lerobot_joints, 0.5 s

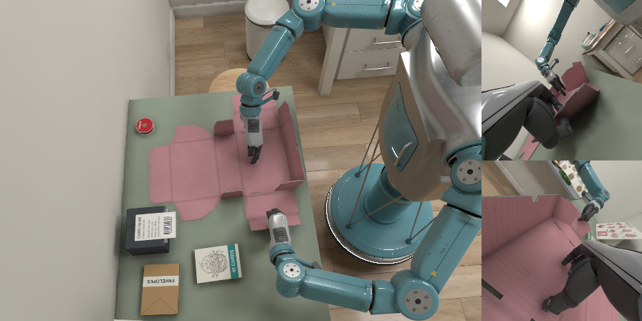R joints 96 24 -105 74 118 -41 -60, 568 -42 16, 15 1 -99, -4 100 1, 53, tips 13 -1 124, 14 90 125, 6 44 73. L joints 52 49 -45 79 125 -65 -88, 530 211 35, 15 -46 -87, -3 88 -47, 0, tips 18 -33 106, 20 -49 106, 6 -44 71. Torso joints 245. Base. Camera 603 563 1143, 0 -45 -89, -100 8 -4
{"right_j1.pos": 96.0, "right_j2.pos": 23.8, "right_j3.pos": -105.4, "right_j4.pos": 74.4, "right_j5.pos": 118.4, "right_j6.pos": -41.4, "right_j7.pos": -59.8, "right_grip.pos": 55, "right_thumb_x.pos": 12.9, "right_thumb_y.pos": -1.0, "right_thumb_z.pos": 123.7, "right_index_x.pos": 13.5, "right_index_y.pos": 90.1, "right_index_z.pos": 125.0, "right_middle_x.pos": 6.4, "right_middle_y.pos": 43.5, "right_middle_z.pos": 72.8, "left_j1.pos": 52.2, "left_j2.pos": 49.3, "left_j3.pos": -45.1, "left_j4.pos": 78.6, "left_j5.pos": 124.5, "left_j6.pos": -65.4, "left_j7.pos": -87.7, "left_grip.pos": 0, "left_thumb_x.pos": 17.9, "left_thumb_y.pos": -33.4, "left_thumb_z.pos": 105.7, "left_index_x.pos": 19.7, "left_index_y.pos": -48.6, "left_index_z.pos": 106.3, "left_middle_x.pos": 6.4, "left_middle_y.pos": -43.6, "left_middle_z.pos": 71.1, "t1.pos": 244.9, "forward.pos": 0.0, "left.pos": 0.0, "turn_left.pos": 0.0}

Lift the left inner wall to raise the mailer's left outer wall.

{"right_j1.pos": 94.3, "right_j2.pos": 23.2, "right_j3.pos": -105.5, "right_j4.pos": 72.8, "right_j5.pos": 118.7, "right_j6.pos": -41.6, "right_j7.pos": -61.2, "right_grip.pos": 51, "right_thumb_x.pos": 14.7, "right_thumb_y.pos": 3.5, "right_thumb_z.pos": 124.3, "right_index_x.pos": 14.9, "right_index_y.pos": 90.2, "right_index_z.pos": 125.3, "right_middle_x.pos": 6.4, "right_middle_y.pos": 43.6, "right_middle_z.pos": 72.9, "left_j1.pos": 62.0, "left_j2.pos": 50.4, "left_j3.pos": -51.5, "left_j4.pos": 89.0, "left_j5.pos": 111.4, "left_j6.pos": -62.9, "left_j7.pos": -68.6, "left_grip.pos": 0, "left_thumb_x.pos": 18.7, "left_thumb_y.pos": -43.1, "left_thumb_z.pos": 100.6, "left_index_x.pos": 22.9, "left_index_y.pos": -35.8, "left_index_z.pos": 97.9, "left_middle_x.pos": 6.5, "left_middle_y.pos": -43.6, "left_middle_z.pos": 66.2, "t1.pos": 244.1, "forward.pos": 0.0, "left.pos": 0.0, "turn_left.pos": 0.0}
